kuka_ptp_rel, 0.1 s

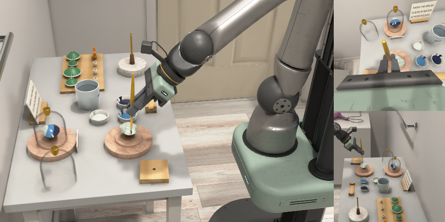R joints 6 -13 25 133 -31 20 48, 460 102 135, 70 -3 -72, -4 -100 0, 8. Torso joints 320. Camera 514 1023 777, -12 -81 -58, -99 14 1

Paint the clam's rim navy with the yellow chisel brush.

PTP_REL {A1 0.05, A2 0.05, A3 -0.09, A4 0.11, A5 -0.07, A6 -0.17, A7 -0.04}
GRIP(0.0)
